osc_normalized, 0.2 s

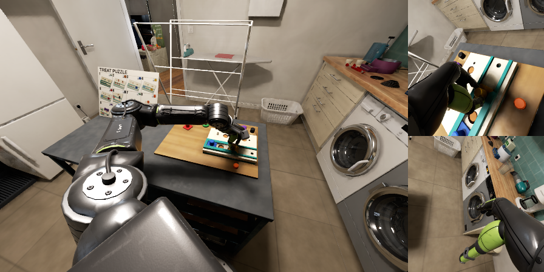R 385 -305 345, 0 0 -100, 100 0 0, 96, tips 15 -12 123, 21 106 124, 4 106 125, -13 107 122, -28 104 102. L 479 265 66, 0 0 -100, -100 10 0, 8, tips 15 -29 124, 16 -60 125, 6 -45 63, -10 -43 56, -22 -42 51. Base. Head 45 42. Camera 80 59 507, 53 53 -67, 71 -71 0

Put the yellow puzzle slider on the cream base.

[-0.003, 0.003, 0.001, 0.000, 0.000, 0.000, -1.00, 0.000, 0.000, 0.000, 0.000, 0.000, 0.000, 0.000, 0.000, 0.000, 0.000, 0.000, 0.000, 0.000, 0.000, 0.000, -0.087, 0.156, 0.000, 0.000, 0.000, 0.000, 1.00, 0.000, 0.000, 0.000, 0.000, 0.000, 0.000, 0.000, 0.000, 0.000, 0.000, 0.000, 0.000, 0.000, 0.000, 0.000, 0.000, 0.000, 0.000, 0.000, 0.000]
